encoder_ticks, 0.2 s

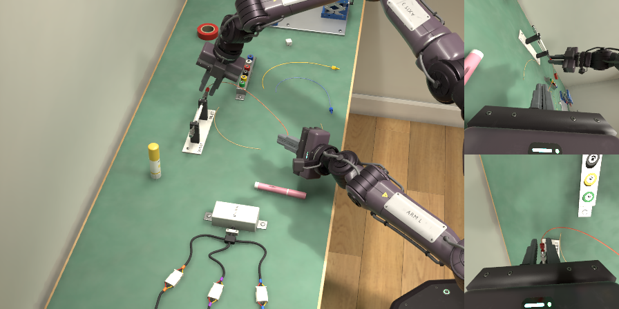R joints 6 113 -32 78 -50 15 37, 392 -732 63, 26 -26 -93, -66 65 -37, 17. L joints 64 -18 -92 71 -9 -10 132, 358 -450 80, 10 -96 -26, -40 -27 88, 0. Torso joints 589. Camera 1205 608 1305, -40 -61 -69, -83 55 0
2113,3339,1687,2936,1478,2224,2475,17,2782,1841,1000,2854,1947,1929,3547,0,589

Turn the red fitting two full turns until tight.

2260,3367,1524,3052,1597,2111,2518,17,2782,1841,1000,2854,1946,1929,3547,3,589
